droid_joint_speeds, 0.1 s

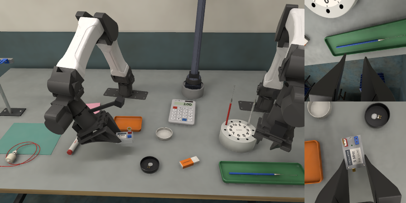R joints -6 28 92 69 61 69, 409 -216 68, -8 49 -87, 98 22 3, 34. L joints 11 20 83 70 82 -7, 403 218 111, 11 -16 -98, 32 94 -12, 34. Camera 939 4 589, -81 -17 -57, -19 98 -1

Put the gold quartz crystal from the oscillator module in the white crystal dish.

[0.22, -0.33, 0.32, -0.15, -0.23, 0.44, 0.68, 0.52, -0.14, 0.24, -0.70, -0.52, -0.43, 0.74]
